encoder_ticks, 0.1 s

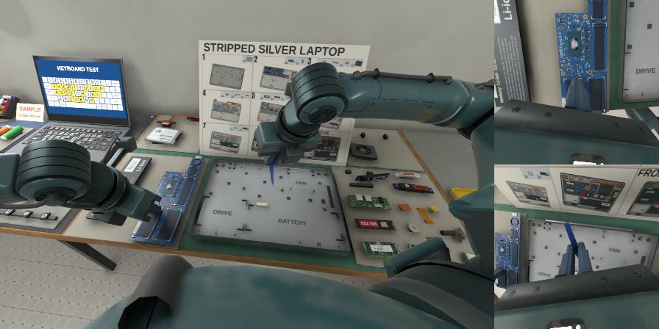R joints 87 59 -79 137 73 -89 84, 388 -190 87, 39 5 -92, -11 -99 -10, 8. L joints 99 43 -104 129 -105 66 -132, 386 87 30, 26 -23 -94, -66 -75 0, 0. Torso joints 253. Base. Head -20 46. Camera 104 -27 400, 66 -24 -72, -34 -94 0
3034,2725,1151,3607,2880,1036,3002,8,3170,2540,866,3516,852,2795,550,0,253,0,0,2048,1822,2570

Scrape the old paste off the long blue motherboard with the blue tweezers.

3003,2693,1157,3608,2807,1144,2892,0,3163,2538,861,3512,846,2792,550,0,253,0,0,2048,1822,2570
